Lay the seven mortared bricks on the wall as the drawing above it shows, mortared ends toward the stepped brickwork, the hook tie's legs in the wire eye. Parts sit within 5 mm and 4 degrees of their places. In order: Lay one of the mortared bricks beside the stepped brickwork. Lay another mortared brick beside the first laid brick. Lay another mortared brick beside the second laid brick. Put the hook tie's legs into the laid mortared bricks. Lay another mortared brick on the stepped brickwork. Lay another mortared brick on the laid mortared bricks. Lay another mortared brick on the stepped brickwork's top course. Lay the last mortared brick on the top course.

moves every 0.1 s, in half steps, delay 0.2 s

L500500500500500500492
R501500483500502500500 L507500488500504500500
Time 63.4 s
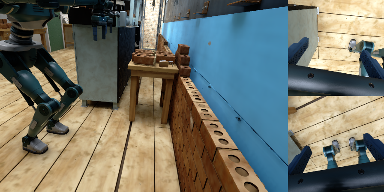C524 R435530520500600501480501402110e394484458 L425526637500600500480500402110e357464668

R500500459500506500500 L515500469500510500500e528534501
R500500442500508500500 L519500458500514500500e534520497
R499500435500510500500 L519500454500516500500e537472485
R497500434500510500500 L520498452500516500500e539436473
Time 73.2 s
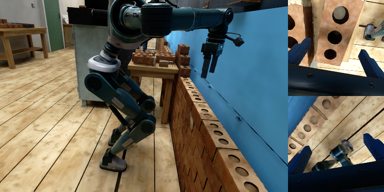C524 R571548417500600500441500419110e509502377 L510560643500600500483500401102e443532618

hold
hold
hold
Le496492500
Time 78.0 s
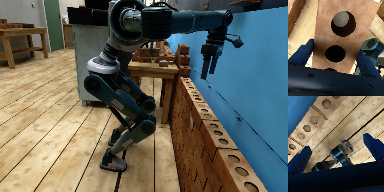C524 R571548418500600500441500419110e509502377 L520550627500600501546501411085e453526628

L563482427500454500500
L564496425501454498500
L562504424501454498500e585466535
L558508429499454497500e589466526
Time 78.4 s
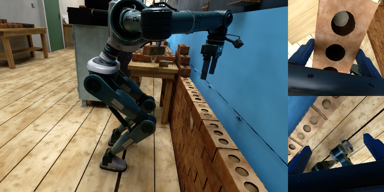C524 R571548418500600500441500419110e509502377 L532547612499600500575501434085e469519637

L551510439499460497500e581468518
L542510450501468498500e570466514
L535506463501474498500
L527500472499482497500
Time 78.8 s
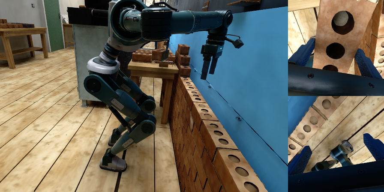C524 R571548417500600500441500419110e509502377 L543552597499600500592501462085e485512642

L512520486498490499500
hold
hold
hold
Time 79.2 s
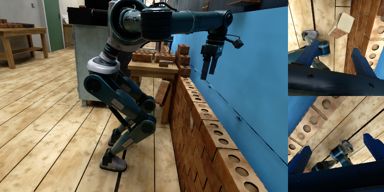C524 R571548417500600500441500419110e509502377 L547554592500600500596500473070e491508642

R500500500 L500500500
hold
hold
hold
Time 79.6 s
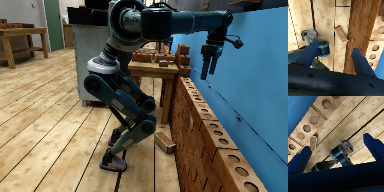C524 R571548417500600500441500419110e509502377 L547554593500600500596500473070e490508642

L501500498
L502500496
L500502494497500501500
L501504492496502500500
L502504490496502500500e505508498
L504502486496502500500e506508500
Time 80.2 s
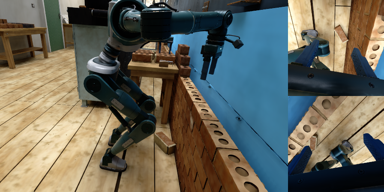C524 R571548417500600500441500419110e509502377 L547555592500600499596500473070e491508642

L504502484494502500500e510504498
L502504484493502501500e510506498
L505504483493502501500e512506498
L506506481493502501500e511504500
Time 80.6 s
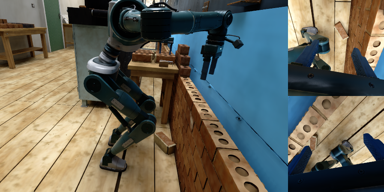C524 R571548417500600500441500419110e509502377 L548555589499600495596499471070e493509642

L504506480493504501500e511502500
L503504477491504501500e509502499
L503504477490504502500e514502497
L505504478490504502500e511500500
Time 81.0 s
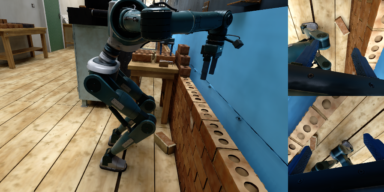C524 R571548417500600500441500419110e509502377 L549557585498599490595499469070e495509642

L505504478493502501500e513500499
L505504478493502501500e513500499
L505502478492502503500e515496500
L504502480490502502500e512498498
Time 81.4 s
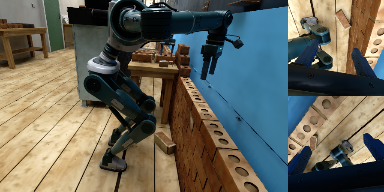C524 R571548417500600500441500419110e509502377 L549557580496599484595498468070e498509642

L504502480493502501500e511498500
L503504482493502501500e512496498
L504502484492500503500e512492498
L502502486492500503500e509486499
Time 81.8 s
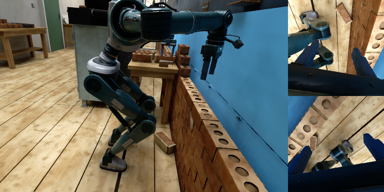C524 R571548417500600500441500419110e509502377 L550558576494597478594498467070e501508641

L504502486495500502500e508490501
L503502488495498502500e506492500
L502502490495498502500e506490500
L501502492495498502500e504488502
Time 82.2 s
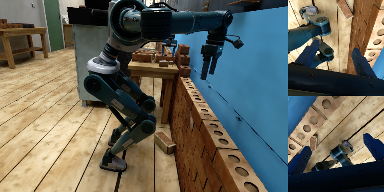C524 R571548417500600500441500419110e509502377 L551559573492596474594499467070e503506641

L503502493495496502500e501490503
L502502494494496504500e501492503
L502502496495496502500
L502502496495496502500
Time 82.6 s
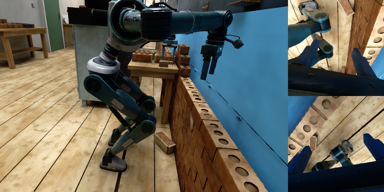C524 R571548417500600500441500419110e509502377 L551559571491595469595499470070e504504641

L502502496495494502500
L503502497495494502500
L501502498496496500500e497492501
L501502498496496500500e497492501
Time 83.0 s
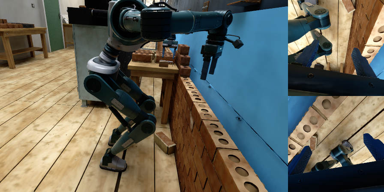C524 R571548417500600500441500419110e509502377 L552559571491593465596500474070e503504642

L503500499496496500500e499494502
L503500499497496501500e499498502
L503500499497496501500e499498502
L503502499497496501500e499498502
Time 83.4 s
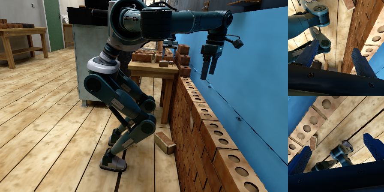C524 R571548417500600500441500419110e509502377 L552560570491592462597500477070e502503642

L502502501497496501500e497498501
L500500500497498501500e496498500
L501500498e497498501
L501500498498498499500e497500501
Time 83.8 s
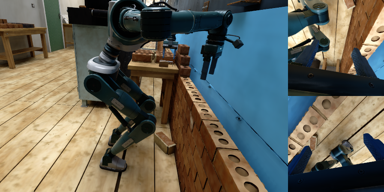C524 R571548417500600500441500419110e509502377 L552560570491591460598500479070e502502642

Le497500501
hold
hold
hold
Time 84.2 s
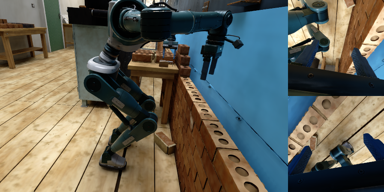C524 R571548417500600500441500419110e509502377 L552560570492591459598500480070e501502642

hold
B499499495
B498497486
B497495476
B496494466
B495493457
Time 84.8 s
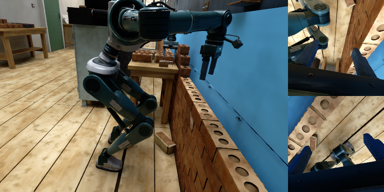C524 R568548414500600500439500421110e503502374 L553560567491591459597500478070e506502640

B493491449
B492489442
B491488435
B490487429
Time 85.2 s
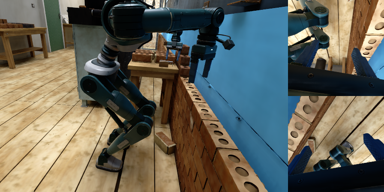C524 R552548399500600500429500430110e480502368 L558560553485591461594500465070e522502630

B490486425
B490486422
B489486419
B489486418
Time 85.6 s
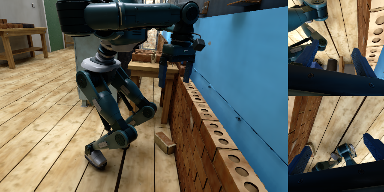C524 R521548380500600500416500447110e444502365 L561560528477591465584500445070e543502611

B489486419
B489486422
B489486425
L500500500500500500500 B490487429
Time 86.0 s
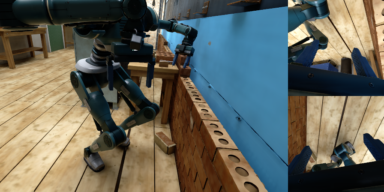C524 R484548367500600500405500469110e405502372 L558560501469591472568500427070e560502586

B491488434
B493489441
B494491448
B494492456
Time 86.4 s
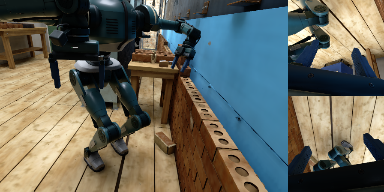C524 R449548363501600500401501489110e374502384 L550560479464591479551500414070e570502563

B495494465
B497495475
B498497485
hold
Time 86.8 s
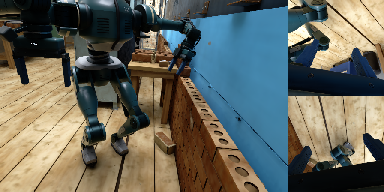C524 R429548365501600500400501501110e359502393 L543560467462591483540500408070e573502549

hold
hold
hold
hold
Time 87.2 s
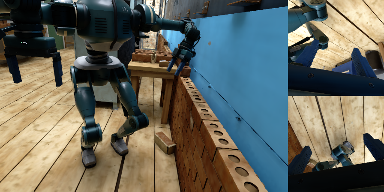C524 R426548365500600500400500503110e358502394 L542560466461591484539500408070e573502548

hold
R500506500e500506500 L500506500e500506500
R500518500e500518500 L500518500e500518500
R500530500e500530500 L500530500e500530500
R500538500e500538500 L500538500e500538500
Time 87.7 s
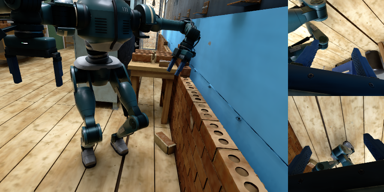C524 R426549365500600500400500503110e358504394 L542561466462591484539500408070e573504548

R500548500e500542500 L500546500e500542500
R500554500e499544502 L500554500e501544498
R500548500e500544500 L500548500e501542498
R500540500e500542500 L500542500e500540500
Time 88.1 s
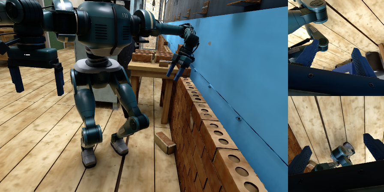C524 R426559365500600500400500503110e358513394 L542570466461591484539500408070e573513548

R500536500e500538500 L500536500e500540500
R500538500e500540500 L500538500e500542500
R500542500e500542500 L500542500e500542500
R500544500e500542500 L500544500e500542500
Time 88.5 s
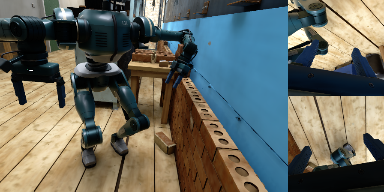C524 R426568365500600500400500503110e358521394 L542580466461591484539500408070e573522548

R500544500e500542500 L500544500e500542500
R500542500e500542500 L500542500e500542500
R500538500e500542500 L500538500e500542500
R500540500e500542500 L500540500e500542500
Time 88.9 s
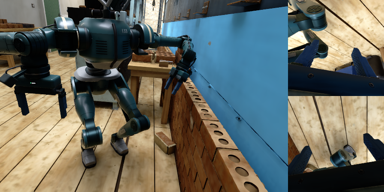C524 R426577365500600500400500503110e358531394 L542589466461591484539500408070e573531548

R500542500e500542500 L500542500e500542500
R500542500e500542500 L500542500e500542500
R500542500e500542500 L500542500e500542500
R500542500e500542500 L500542500e500542500
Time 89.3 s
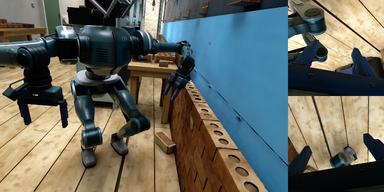C524 R426586365500600500400500503110e358540394 L542598466461591484539500408070e573540548

R500538500e500542500 L500538500e500542500
R500528500e500540500 L500528500e499540502
R500516500e500526500 L500516500e499526502
hold
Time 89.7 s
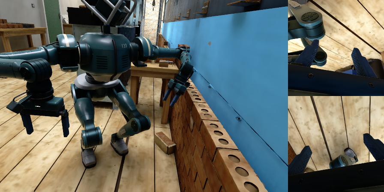C524 R426595365500600500400500503110e358549394 L542606466461591484539500408070e573549548

hold
hold
hold
L500502500
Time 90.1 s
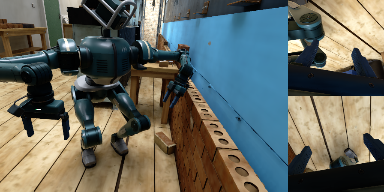C524 R426596365500600500400500503110e358550394 L542608466462591484539500408070e573550548

L501506503501502498500
L502518512500508496500
L502530520499514491504
L506544528501520487500
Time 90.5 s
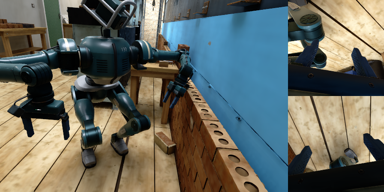C524 R426596365500600500400500503110e358550394 L542609467462591485536499407070e573550548

L508554534502526484504
L509562541501530481500
L509568545500532478504
L511572548500534478500
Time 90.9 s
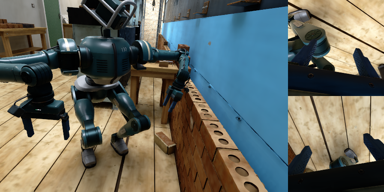C524 R426596365500600500400500503110e358550394 L544620474471595492518497402078e572550550

L511570548502534479504
L510568550502534479500
L510566550500534478503
L511566552500534478500
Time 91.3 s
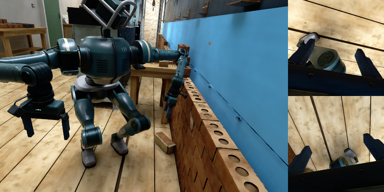C524 R426596365500600500400500503110e358550394 L546636484485599498492497400086e572550551

L511564557500534478503
L509568562500534485500
L507570572501534492503
L508572581502536496500
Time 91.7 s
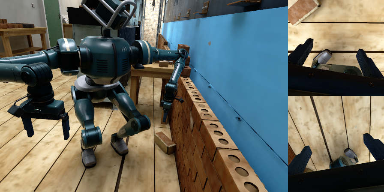C524 R426596365500600500400500503110e358550394 L548650496498600500467499406092e571551552

L506570585501536498503
L504568588500536500500
L504566590500536500503
L504564590500536500500
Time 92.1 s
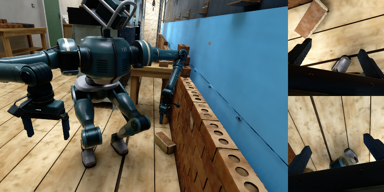C524 R426596365500600500400500503110e358550394 L550665514500600500443500418098e571551553

L504566588500536500503
L506570585500534500500
L508574579500532500500
L512576570500524500500
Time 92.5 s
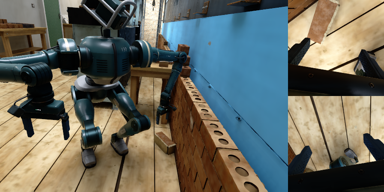C524 R426596365500600500400500503110e358550394 L551680533500600500423500436104e570556553

L512574559502516501500
L511566546502510501500
L510556532501506498500e487550495
L510542522501504498500e490538494
